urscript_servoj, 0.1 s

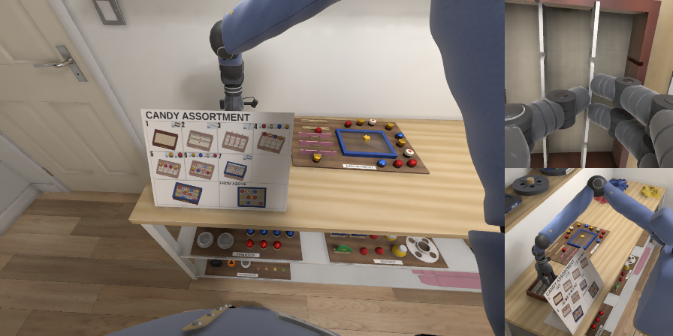R joints 120 -1 -127 90 -52 36 -4, 743 144 50, -11 0 -99, -99 -9 11, 0, tips 0 -10 176, 15 10 177, -15 9 177. Torso joints 521. Base. Camera 135 7 555, 66 8 -75, 11 -99 0
servoj([2.0935, -0.0179, -2.2215, 1.5790, -0.9082, 0.6244, -0.0629])
rq_move(255)
set_thumb([0.000, -0.010, 0.176])
set_index([0.015, 0.010, 0.177])
set_middle([-0.015, 0.009, 0.177])
set_torso([0.521])
set_base([0.000, 0.000, 0.0000])

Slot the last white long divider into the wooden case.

servoj([2.0806, -0.0182, -2.2241, 1.5791, -0.9039, 0.6120, -0.0619])
set_thumb([0.000, 0.008, 0.167])
set_index([0.015, -0.002, 0.172])
set_middle([-0.015, -0.004, 0.171])
set_base([0.000, 0.000, 0.0001])
